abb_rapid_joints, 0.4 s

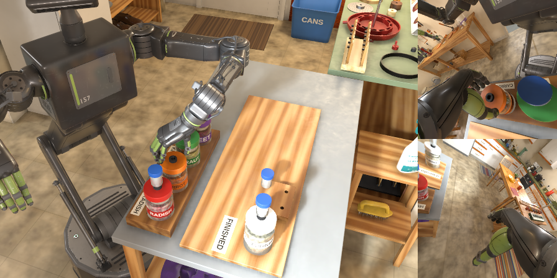R joints 52 82 -10 128 87 -98 39, 360 -352 281, 0 0 -100, 100 0 0, 96, tips 15 -12 123, 21 106 124, 4 106 125, -13 107 122, -28 104 102. L joints 92 35 -85 96 125 -78 -64, 402 57 159, 0 0 -100, 54 84 0, 63, tips 15 -7 125, 21 -85 126, 4 -85 125, -13 -85 122, -27 -83 111. Torso joints 376. Base. Camera 1112 -414 991, -56 48 -68, 65 76 0
T_ROB_R: MoveAbsJ [51.8,82.5,-10.5,127.6,87.0,-98.0,39.0], vmax, fine, tool0;
T_ROB_R: g_MoveTo 96.0;
T_ROB_R: Set_thumb [14.9,-12.0,123.1];
T_ROB_R: Set_index [21.1,105.6,124.2];
T_ROB_R: Set_middle [3.9,106.3,125.3];
T_ROB_R: Set_ring [-12.5,106.7,121.6];
T_ROB_R: Set_little [-28.2,104.4,102.2];
T_ROB_L: MoveAbsJ [92.0,34.9,-85.3,95.8,125.0,-77.8,-63.6], vmax, fine, tool0;
T_ROB_L: g_MoveTo 62.6;
T_ROB_L: Set_thumb [15.4,-7.2,124.8];
T_ROB_L: Set_index [21.4,-85.0,125.7];
T_ROB_L: Set_middle [4.0,-84.5,125.4];
T_ROB_L: Set_ring [-12.6,-85.0,121.8];
T_ROB_L: Set_little [-26.6,-83.4,110.7];
Set_torso [376.3];
Set_base [0.0,0.0,0.0];

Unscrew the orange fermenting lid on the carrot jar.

T_ROB_R: MoveAbsJ [52.2,82.3,-10.5,127.6,87.0,-98.4,39.1], vmax, fine, tool0;
T_ROB_L: MoveAbsJ [91.7,22.5,-84.9,81.0,128.2,-100.0,-93.3], vmax, fine, tool0;
T_ROB_L: g_MoveTo 56.7;
T_ROB_L: Set_thumb [15.4,-10.8,124.8];
T_ROB_L: Set_index [21.4,-82.7,125.7];
T_ROB_L: Set_middle [4.0,-83.0,125.4];
T_ROB_L: Set_ring [-12.6,-83.8,121.8];
T_ROB_L: Set_little [-27.6,-85.7,108.8];
Set_torso [375.5];
Set_base [0.0,-0.2,0.0];
